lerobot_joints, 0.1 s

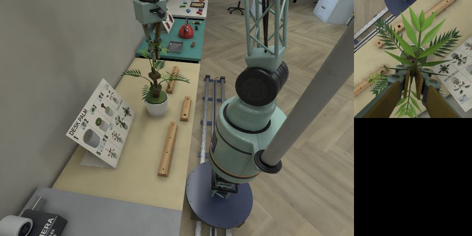R joints 30 16 128 -1 38 17, 487 -269 1143, -3 0 -100, 71 70 -2, 11. Torso joints 193. Base. Camera 251 574 1583, 9 -68 -72, -99 -15 2
{"j1.pos": 29.9, "j2.pos": 16.0, "j3.pos": 127.6, "j4.pos": -1.5, "j5.pos": 37.6, "j6.pos": 16.5, "grip.pos": 6, "t1.pos": 193.3, "forward.pos": 0.0, "left.pos": 0.0, "turn_left.pos": 0.0}

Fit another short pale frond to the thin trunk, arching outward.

{"j1.pos": 30.4, "j2.pos": 18.6, "j3.pos": 129.9, "j4.pos": -0.2, "j5.pos": 32.3, "j6.pos": 15.2, "grip.pos": 0, "t1.pos": 193.3, "forward.pos": 0.1, "left.pos": 0.1, "turn_left.pos": 0.0}
